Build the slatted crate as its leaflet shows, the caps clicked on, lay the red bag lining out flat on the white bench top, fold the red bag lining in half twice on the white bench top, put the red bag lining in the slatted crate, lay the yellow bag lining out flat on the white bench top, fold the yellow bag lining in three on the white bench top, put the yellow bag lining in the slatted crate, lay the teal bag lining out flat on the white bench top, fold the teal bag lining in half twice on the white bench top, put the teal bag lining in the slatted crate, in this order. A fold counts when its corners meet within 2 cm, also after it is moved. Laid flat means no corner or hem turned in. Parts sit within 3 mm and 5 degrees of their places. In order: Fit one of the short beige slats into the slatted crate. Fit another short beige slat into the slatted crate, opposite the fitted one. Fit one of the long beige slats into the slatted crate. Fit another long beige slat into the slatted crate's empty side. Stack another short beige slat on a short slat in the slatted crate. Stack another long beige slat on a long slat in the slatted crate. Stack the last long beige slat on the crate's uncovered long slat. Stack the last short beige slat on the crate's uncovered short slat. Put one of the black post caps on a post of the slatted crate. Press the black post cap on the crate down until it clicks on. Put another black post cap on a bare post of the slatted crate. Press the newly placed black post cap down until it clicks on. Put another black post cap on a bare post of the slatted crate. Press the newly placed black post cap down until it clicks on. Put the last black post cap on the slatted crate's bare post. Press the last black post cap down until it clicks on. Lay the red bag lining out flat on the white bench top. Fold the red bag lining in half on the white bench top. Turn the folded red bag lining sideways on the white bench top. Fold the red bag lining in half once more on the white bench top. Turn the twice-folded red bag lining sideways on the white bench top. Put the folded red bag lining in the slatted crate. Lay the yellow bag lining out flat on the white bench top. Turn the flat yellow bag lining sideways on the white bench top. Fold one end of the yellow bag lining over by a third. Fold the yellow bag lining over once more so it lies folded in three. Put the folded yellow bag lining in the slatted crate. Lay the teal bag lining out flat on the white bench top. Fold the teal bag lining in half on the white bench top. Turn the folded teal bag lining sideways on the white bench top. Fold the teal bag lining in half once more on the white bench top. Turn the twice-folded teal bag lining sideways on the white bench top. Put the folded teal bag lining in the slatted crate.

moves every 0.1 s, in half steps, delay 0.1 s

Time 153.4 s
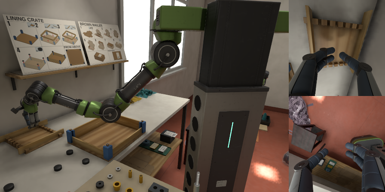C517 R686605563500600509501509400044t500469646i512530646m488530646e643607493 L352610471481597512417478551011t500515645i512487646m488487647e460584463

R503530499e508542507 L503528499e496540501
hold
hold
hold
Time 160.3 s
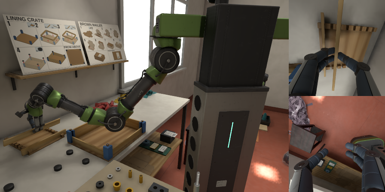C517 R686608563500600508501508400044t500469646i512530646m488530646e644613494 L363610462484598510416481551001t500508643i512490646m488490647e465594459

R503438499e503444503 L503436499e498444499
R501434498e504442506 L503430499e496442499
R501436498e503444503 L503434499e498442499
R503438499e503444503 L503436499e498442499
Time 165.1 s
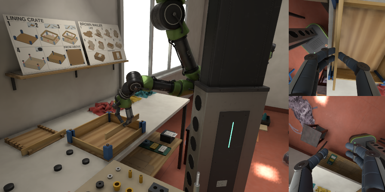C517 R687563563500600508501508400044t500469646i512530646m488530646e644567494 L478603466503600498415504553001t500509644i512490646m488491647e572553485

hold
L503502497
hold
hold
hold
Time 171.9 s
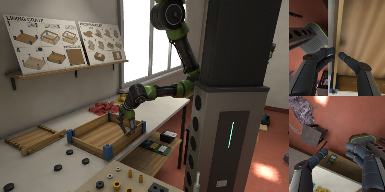C517 R687562563500600508501508400044t500469646i512530646m488530646e644567494 L479615466502600500416502555008t500513645i512487646m488488647e572552488

L444452498501500498500
L410464497
L383476496499500497500t500501500m500499500
L362490495t500502501i500500501
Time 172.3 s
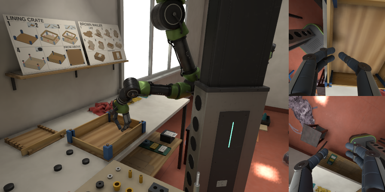C517 R687563563500600508501508400044t500469646i512530646m488530646e644567494 L470609466503600500416503555008t500513645i512487646m488488647e567557483

L353496497i500499501
L351498498499498497500m500499500
L351498498t500501500
L351498498
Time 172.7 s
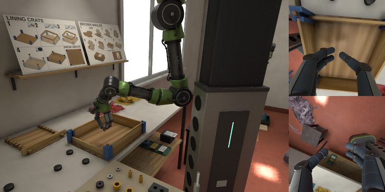C517 R687562563500600508501508400044t500469646i512530646m488530646e644567494 L443608466505600499416505554011t500514646i512487647m488486647e539567471

L349498497498500499500
L349498497498498499500
L349498497
L351498498498498499500
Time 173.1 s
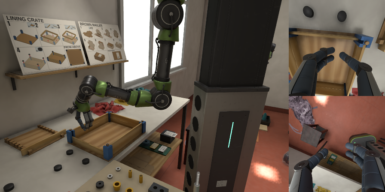C517 R687562563500600508501508400044t500469646i512530646m488530646e644567494 L421608465506600498416506554011t500515645i512487647m488486647e520568468

R501500498 L351498496
L353498497498500499500
L353498497
L355500497498500499500
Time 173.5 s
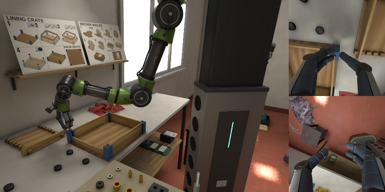C517 R687562563500600508501508400044t500469646i512530646m488530646e644567494 L397609465507600497416508553011t500515645i512487647m488486647e496564466

L362506497
L382516498
L408526498499498502500
L442530497
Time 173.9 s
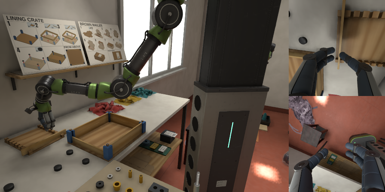C517 R686562563500600508501508400044t500469646i512530646m488530646e644567494 L373611465508600496416509553011t500515645i512487647m488486647e470552465

L469528498
L490520499499500502500
hold
hold
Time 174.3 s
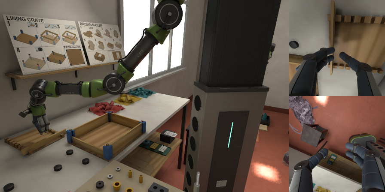C517 R686562563500600508501508400044t500469646i512530646m488530646e644567494 L369615465508600496415509552011t500515645i512487647m488486647e465549464

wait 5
L503496497
hold
L504496499
L503496499
hold
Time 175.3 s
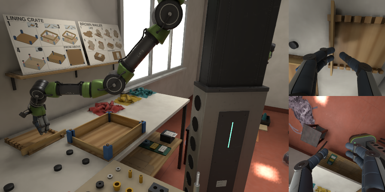C517 R686562563500600508501508400044t500469646i512530646m488530646e644567494 L369615465507600495415509552011t500515645i512487647m488486647e466549464

hold
L508498496
L513498494500498500500
L518498491500496500500
L520496490
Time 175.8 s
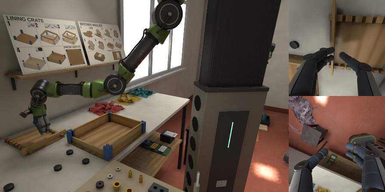C517 R686562563500600508501508400044t500469646i512530646m488530646e644567494 L370615465508600495415509552011t500515645i512487647m488486647e466549464

L521498488500496500500
L520498490500496500500
L515498492
hold
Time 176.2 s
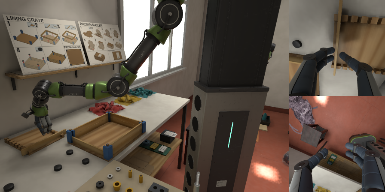C517 R686562563500600508501508400044t500469646i512530646m488530646e644567494 L373615463508600496414509550011t500515645i512487647m488486647e470552464

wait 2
L501498498
hold
L501502498
L501510498
L501522498
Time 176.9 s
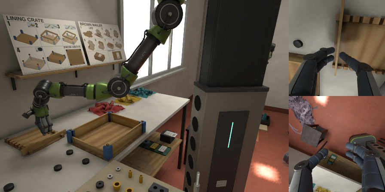C517 R686562563500600508501508400044t500469646i512530646m488530646e644567494 L374615463508600495414509550011t500515645i512487647m488486647e471552464

L501534498
L501538498
L503538499
L503530499
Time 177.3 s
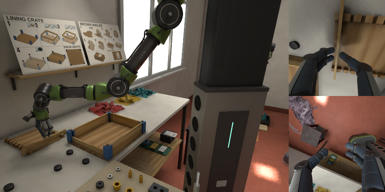C517 R686562563500600508501508400044t500469646i512530646m488530646e644567494 L373620463508600495414509550011t500515645i512487647m488486647e470552464

L503520499
hold
hold
hold
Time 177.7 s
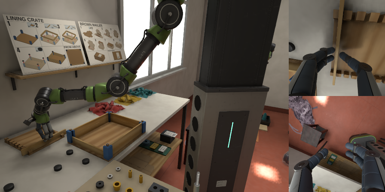C517 R686562563500600508501508400044t500469646i512530646m488530646e644567494 L373624463508600495414509550011t500515645i512487647m488486647e469551464

Lt500496500i500504500m500505500
Lt500495500i500505500
Lt500495500i500505500m500506500
Lt500499500i500506500m500506500
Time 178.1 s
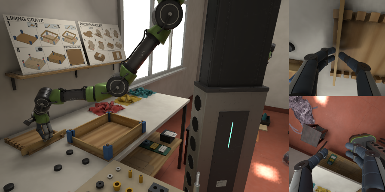C517 R686562563500600508501508400044t500469646i512530646m488530646e644567494 L373624463508600495414509550006t500512646i512489647m488489647e469551464

Lt500490495i500508496m500509496
Lt500479488i500516491m500516491
Lt500470481i500522487m500522487
Lt500472483
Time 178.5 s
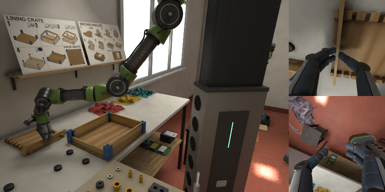C517 R686562563500600508501508400044t500469646i512530646m488530646e644567494 L373624463508600495414509550002t500510644i512491646m488491646e469551464

Lt500474484
hold
Lt500474485
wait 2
L501492498
L503484499
L503468499
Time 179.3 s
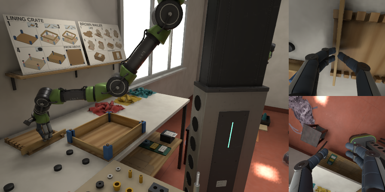C517 R686562563500600508501508400044t500469646i512530646m488530646e644567494 L373624463508600495414509550001t500510644i512491646m488491646e469551464

L504450499
L505430504502502501500
L513418513502506501500
L524416529502514501500
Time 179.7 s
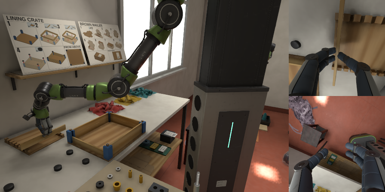C517 R686562563500600508501508400044t500469646i512530646m488530646e644567494 L374614464507600496414508551001t500510644i512491646m488491646e471553464

L536424548503520499500
L552442571503530499500
L563460589504538499500
L577478604504546499500
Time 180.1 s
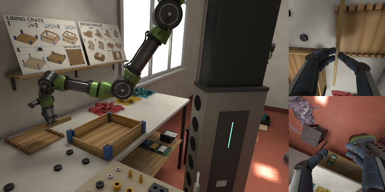C517 R686562562500600508501508400044t500469646i512530646m488530646e644567494 L380604472507600496421508560001t500510644i512491646m488491646e475555466

L582488612504550501500
L587494618504552501500
L588498621504552501500
L588498621504552499500
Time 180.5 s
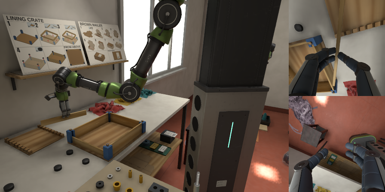C517 R686562563500600508501508400044t500469646i512530646m488530646e644567494 L393602490505600496441506580001t500510644i512491646m488491646e484560471

L587500618504552499500
L587498618504552499500
L586498620504554501500
L586498620504554501500
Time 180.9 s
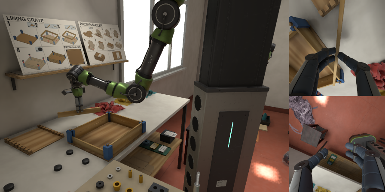C517 R687562563500600508501508400044t500469646i512530646m488530646e644567494 L407602510503600496467505594001t500509644i512491646m488491646e492563475

L588498621504552501500
L586498620504552501500
L586498620504552501500
L586498620504552501500
